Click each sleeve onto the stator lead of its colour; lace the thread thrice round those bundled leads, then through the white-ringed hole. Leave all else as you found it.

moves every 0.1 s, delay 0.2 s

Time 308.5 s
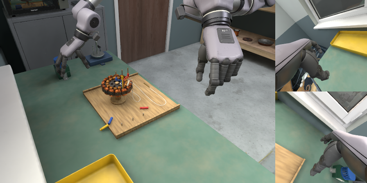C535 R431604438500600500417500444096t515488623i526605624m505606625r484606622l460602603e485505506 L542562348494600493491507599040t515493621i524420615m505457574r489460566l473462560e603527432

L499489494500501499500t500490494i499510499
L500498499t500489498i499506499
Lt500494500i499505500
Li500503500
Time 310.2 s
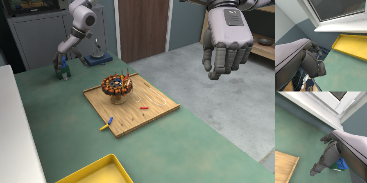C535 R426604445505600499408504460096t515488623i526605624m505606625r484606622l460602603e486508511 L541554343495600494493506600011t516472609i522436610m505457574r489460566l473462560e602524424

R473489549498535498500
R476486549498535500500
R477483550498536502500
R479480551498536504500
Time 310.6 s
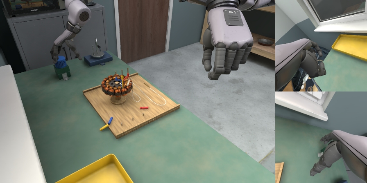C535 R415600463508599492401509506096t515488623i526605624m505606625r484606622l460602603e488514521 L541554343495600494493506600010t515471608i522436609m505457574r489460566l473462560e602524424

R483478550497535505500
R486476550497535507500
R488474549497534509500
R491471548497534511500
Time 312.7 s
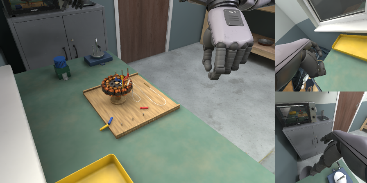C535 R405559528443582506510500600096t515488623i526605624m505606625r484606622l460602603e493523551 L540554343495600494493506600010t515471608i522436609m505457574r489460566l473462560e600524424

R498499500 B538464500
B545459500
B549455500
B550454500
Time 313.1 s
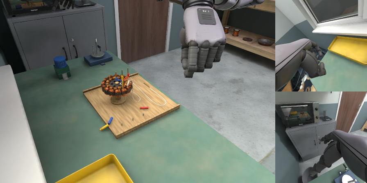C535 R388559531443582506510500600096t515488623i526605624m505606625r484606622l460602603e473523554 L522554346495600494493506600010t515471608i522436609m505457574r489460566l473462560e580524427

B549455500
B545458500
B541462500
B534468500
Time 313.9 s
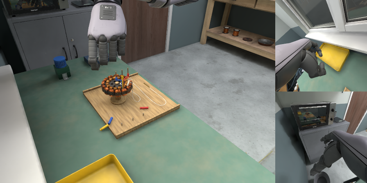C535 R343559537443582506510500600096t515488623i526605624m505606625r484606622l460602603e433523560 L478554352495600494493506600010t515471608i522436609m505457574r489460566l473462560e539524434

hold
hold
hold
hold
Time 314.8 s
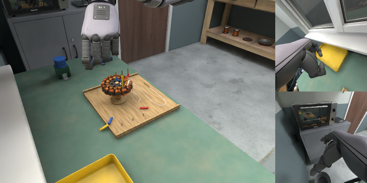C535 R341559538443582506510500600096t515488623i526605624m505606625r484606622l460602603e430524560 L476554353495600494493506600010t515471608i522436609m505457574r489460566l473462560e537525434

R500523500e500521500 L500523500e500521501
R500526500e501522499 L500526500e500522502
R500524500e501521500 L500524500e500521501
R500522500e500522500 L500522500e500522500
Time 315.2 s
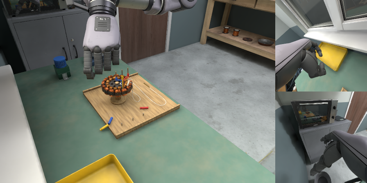C535 R341568538443582506510500600096t515488623i526605624m505606625r484606622l460602603e430532560 L476562353495600494493506600010t515471608i522436609m505457574r489460566l473462560e537533434

R500522500e500522500 L500522500e500522500
R500522500e500522500 L500522500e500522500
R500522500e500522500 L500522500e500522500
R500521500e500522500 L500521500e500522500
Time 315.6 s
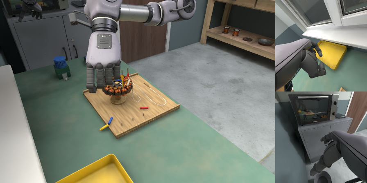C535 R341576538443582506510500600096t515488623i526605624m505606625r484606622l460602603e430539560 L476571353495600494493506600010t515471608i522436609m505457574r489460566l473462560e537540434

R500521500e500522500 L500521500e500522500
R500521500e500522500 L500521500e500522500
R500522500e500522500 L500522500e500522500
R500523500e500523500 L500523500e500523500
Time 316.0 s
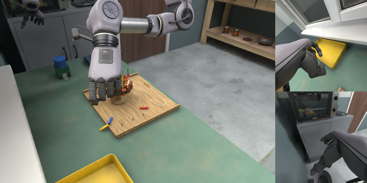C535 R341585538443582506510500600096t515488623i526605624m505606625r484606622l460602603e430548560 L476580353495600494493506600010t515471608i522436609m505457574r489460566l473462560e537549434

R500523500e500523500 L500522500e500523500
R500521500e500522500 L500521500e500522500
R500520500e500522500 L500521500e500522500
R500517500e499521501 L500517500e500521499
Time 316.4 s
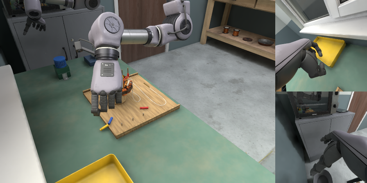C535 R341596538443582506510500600096t515488623i526605624m505606625r484606622l460602603e430559560 L476590353495600494493506600010t515471608i522436609m505457574r489460566l473462560e537561434

R500511500e499516501 L500510500e500515498
hold
hold
L500501500
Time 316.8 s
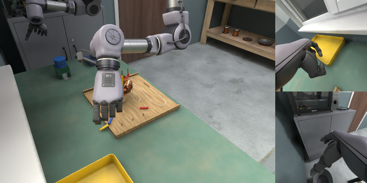C535 R341601538443582506510500600096t515488623i526605624m505606625r484606622l460602603e430565561 L476596353495600494493506600010t515471608i522436609m505457574r489460566l473462560e537567434

hold
hold
L482506494500512504500
L463511489501524509500
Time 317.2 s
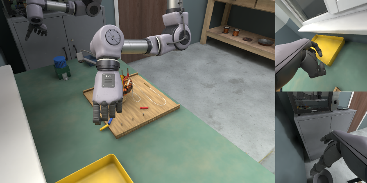C535 R341601538443582506510500600096t515488623i526605624m505606625r484606622l460602603e430566561 L476596353495600494493506600010t515471608i522436609m505457574r489460566l473462560e537567434

L450512486499530514500
L447509485496532518500
L451508486493530521500
L459506484489527523500
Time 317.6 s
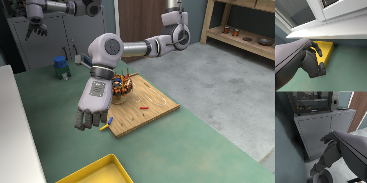C535 R341601538443582506510500600096t515488623i526605624m505606625r484606622l460602603e430566560 L463600349483599497519506598010t515471608i522436609m505457574r489460566l473462560e535566431

L473507481485519524500
L485508479483512524500
L495506486488505516500
hold
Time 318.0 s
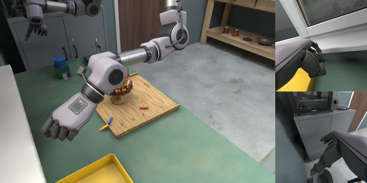C535 R341601538443582506510500600096t515488623i526605624m505606625r484606622l460602603e430566560 L445602342454589495548529583010t515471608i522436609m505457574r489460566l473462560e533564426

L500500498499500502500
hold
hold
hold
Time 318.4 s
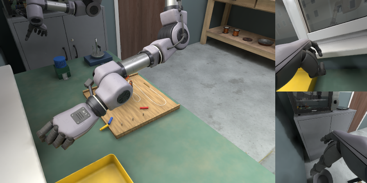C535 R341601538443582506510500600096t515488623i526605624m505606625r484606622l460602603e430566560 L443604339442581489547544577010t515471608i522436609m505457574r489460566l473462560e533563425

L498499499499500502500
L497497496495499505500
L496495490491498509500
L499494483487494513500
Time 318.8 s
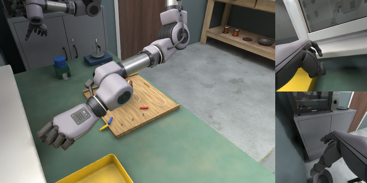C535 R341602538443582506510500600096t515488623i526605624m505606625r484606622l460602603e430566560 L443603338441580488546545576010t515471608i522436609m505457574r489460566l473462560e533563425

L505493476485489514500
L513496474485484511500e493500498
L518499476487483508500e494499498
L519501480490484505500
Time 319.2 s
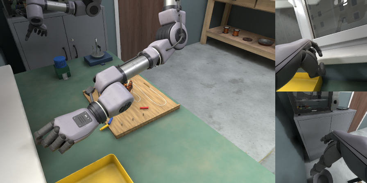C535 R341601538443582506510500600096t515488623i526605624m505606625r484606622l460602603e430566560 L443600331431566471531564570010t515471608i522436609m505457574r489460566l473462560e531563424

L512502489495490502500
hold
hold
hold
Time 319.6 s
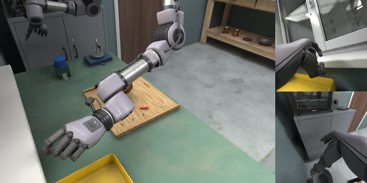C535 R341602538443582506510500600096t515488623i526605624m505606625r484606622l460602603e430566561 L449600322435555448512575565010t515471608i522436609m505457574r489460566l473462560e529563424

L506493489495486503500
L514487479491472506500
L519490480493465505500
L521499489498463502500
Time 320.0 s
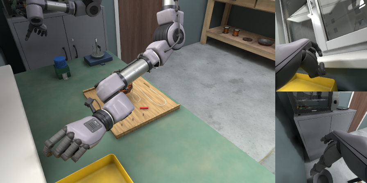C535 R341602538443582506510500600096t515488623i526605624m505606625r484606622l460602603e430566561 L451599321438552442506577563010t515471608i522436609m505457574r489460566l473462560e528563424

L522511503504463498500
L520520514511464495500
L515528526517467493500
L511531534522470492500
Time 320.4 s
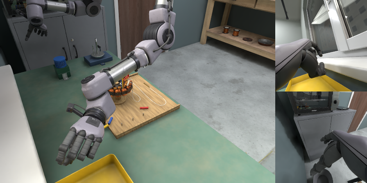C535 R341602538443582506510500600096t515488623i526605624m505606625r484606622l460602603e430566560 L462599316478550416471579554010t515471608i522436609m505457574r489460566l473462560e516562425

L507532541525474492500
L504532546528477491500
L500530549529481490500
L498527551530485490500
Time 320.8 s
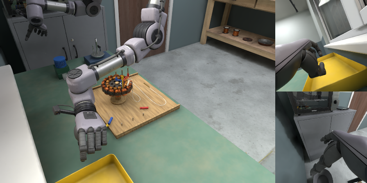C535 R341601538443582506510500600096t515488623i526605624m505606625r484606622l460602603e430566560 L467611328512571430456567560010t515471608i522436609m505457574r489460566l473462560e509562428

L498524552531488491500
L499522554532490491500
L498518555532491490500
L496514555532493490500
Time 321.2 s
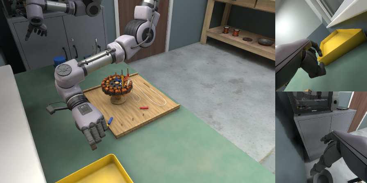C535 R341601538443582506510500600096t515488623i526605624m505606625r484606622l460602603e430566560 L468623351534589469449545573010t515471608i522436609m505457574r489460566l473462560e502561430

L498511549530494491500
L502509538525496492500
L504505522515497495500
hold
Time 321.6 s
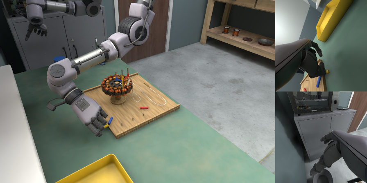C535 R341601538443582506510500600096t515488623i526605624m505606625r484606622l460602603e430566560 L467629374547587512445518582010t515471608i522436609m505457574r489460566l473462560e496559430

hold
hold
hold
hold
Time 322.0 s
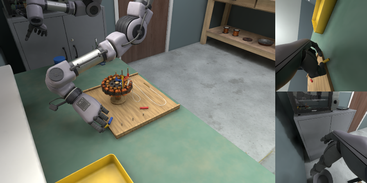C535 R341602538443582506510500600096t515488623i526605624m505606625r484606622l460602603e430566560 L468630380550583525444510582010t515471608i522436609m505457574r489460566l473462560e494557429

L500507500500501500500
L500513499500502500500
L500516500
L500514500
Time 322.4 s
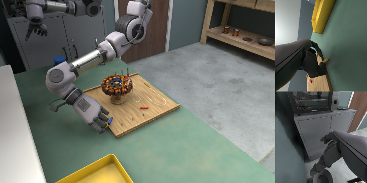C535 R341602538443582506510500600096t515488623i526605624m505606625r484606622l460602603e430566561 L468632380550583524444510582010t515471608i522436609m505457574r489460566l473462560e494557429

L500509500
hold
hold
Lt500499500i500501501
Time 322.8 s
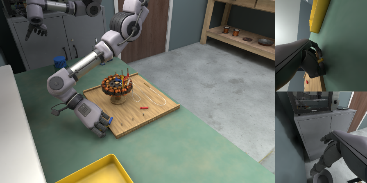C535 R341601538443582506510500600096t515488623i526605624m505606625r484606622l460602603e430566561 L468637380551583524445510583010t515471608i522437609m505457574r489460566l473462560e490554427

Lt500496500i499504501
hold
Lt500496500i499504500
Lt500497500i499505500
hold
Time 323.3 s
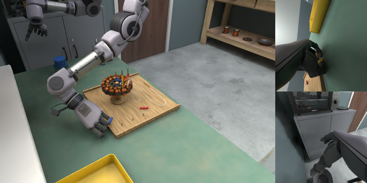C535 R341602538443582505510500600096t515488623i526605624m505606625r484606622l460602603e430566560 L468636379551583524445510583006t515468608i522439609m505457574r489460566l473462560e490554427

Lt500498500i499504501
Lt500497500i499504501
Lt500497500
Lt501500499i500500499
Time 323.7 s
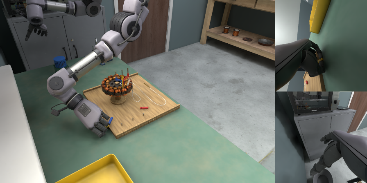C535 R341602538443582505510500600096t515488623i526605624m505606625r484606622l460602603e430566560 L468636379551583524445510583000t515465608i522444609m505457574r489460566l473462560e490554427

Lt501498498i500502498m500500499r500500498l500500498
Lt502495497i500505497m500500497r500500497
Lt501494497l500500497
Lm500500497r500500497
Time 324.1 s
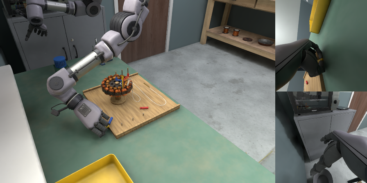C535 R341602538443582506510500600096t515488623i526605624m505606625r484606622l460602603e430566561 L468637380551583524445510583000t515465608i522445608m505457574r489460566l473462559e490554427

Li500505498m500500497r500500497l500500498
Lm500500497l500500498
Lm500500497r500500497l500500498
Lm500500497l500500498
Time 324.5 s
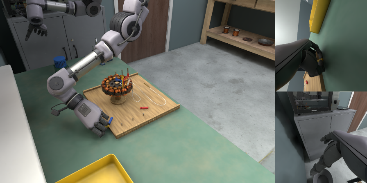C535 R341602538443582506510500600096t515488623i526605624m505606625r484606622l460602603e430566561 L468637380551583524445510583000t515464607i522446608m505457570r489460562l473462556e490554427

hold
L500498501t501495499m500500497r500499498l500499498
L500495501
L500489500t501496499m500499498r500499498l500499498
L501483500t501498500i500503499r500499499
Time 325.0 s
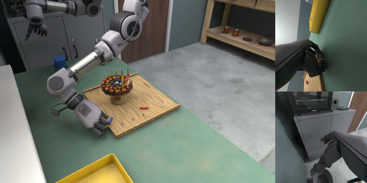C535 R341602538443582506510500600096t515488623i526605624m505606625r484606622l460602603e430566561 L468636380550583524445510583000t515464607i522446609m505456566r489460558l473462554e490554427

L501478500i500502499m500499500r500499500l500499500
L501477500t501498499m500500502r500499501
L500484500t501497498i500503498r500500501
Lt501496498i500504498m500500501
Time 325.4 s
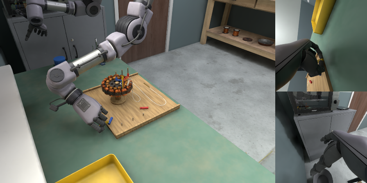C535 R341602538443582505510500600096t515488623i526605624m505606625r484606622l460602603e430566561 L468630380550583524445510583000t515464608i522446609m505456564r488458557l473461552e495558430

Lt501497498i500503498m500500499r500500499
Lt501498499i500502499r500500501
L500499500499500500500m500500501l500500501
L500493501493499502500
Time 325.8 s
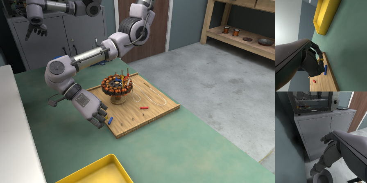C535 R341601538443582506510500600096t515488623i526605624m505606625r484606622l460602603e430566561 L468626380551583524445510583000t515464608i522446609m505456565r488458558l472460552e497559431

L501488502485498504500
L502488504475498507500
L502490504468499510500t501497499i500503498
L503487502465501513500t501496499i500504498m500500499r500500499l500500499
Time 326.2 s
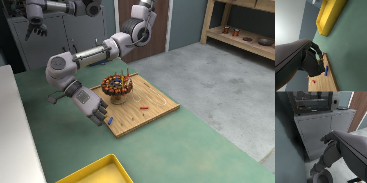C535 R341602538443582506510500600096t515488623i526605624m505606625r484606622l460602603e430566560 L468623380548586516444516581000t515464608i522446609m505456566r488458559l472460553e499562434

L505479497466503514500m500500498
L507469492466506516500t501495498i500505497r500499498l500500498
L508462488468508518500t501494498i500506497m500500498
L510454485470512520500l500499499
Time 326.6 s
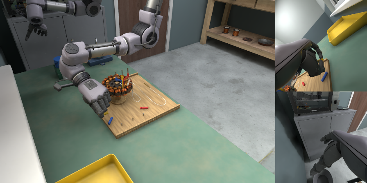C535 R341602538443582506510500600096t515488623i526605624m505606625r484606622l460602603e430566561 L469616378530590469438543566000t515464608i522446609m505456565r488458558l472460553e512571453

L511449484472515521500r500500499
L513451491475517522500
L515455502479520524500
L516464517484523524500
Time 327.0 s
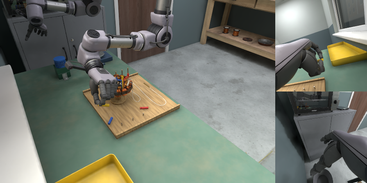C535 R341602538443582506510500600096t515488623i526605624m505606625r484606622l460602603e430566561 L471599372502577436436550558000t515463608i521446609m505456563r488457556l472460551e526573460

L517471529489525524500
L517480540494524523500
L516487546498524522500
L516491551502524521500
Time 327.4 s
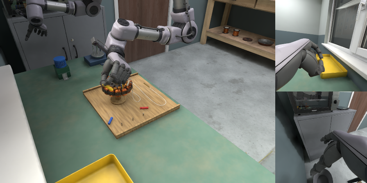C535 R341602538443582505510500600096t515488623i526605624m505606625r484606622l460602603e430566561 L476583377458554427439543566000t515463608i521446609m505456563r488457556l472460551e555569465

L516494552506526521500
L515496546511527521500
L512498537514527520500
L509500525516526517500
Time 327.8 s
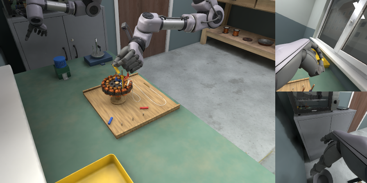C535 R341602538443582506510500600096t515488623i526605624m505606625r484606622l460602603e430566561 L481578398423537448454525585000t515463608i521446609m505456563r488457556l472460551e582554473

L505503515517523514500
L502505505519521512500
L501507500520519510500t501496498i500504497m500499499
L500511498515514507500t501498499i500503498m500500501r500500501l500501500
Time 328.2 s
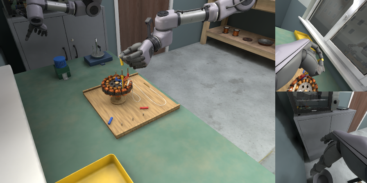C535 R341602538443582506510500600096t515488623i526605624m505606625r484606622l460602603e430566560 L484577411404522485484497599000t515463608i521446609m505456563r488457556l472460551e600535455

L500514499509508504500m500500502r500501502l500501501
L500511501505504501500m500501503l500501502
L500504501502501500500r500501502
hold
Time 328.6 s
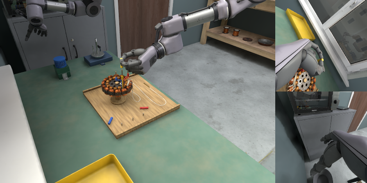C535 R341602538443582506510500600096t515488623i526605624m505606625r484606622l460602603e430566560 L484581411401512509506475597000t515464608i521446609m505455564r488457557l472460551e601527439

hold
L500501500
L501501499504500501500
L501502499508500502500
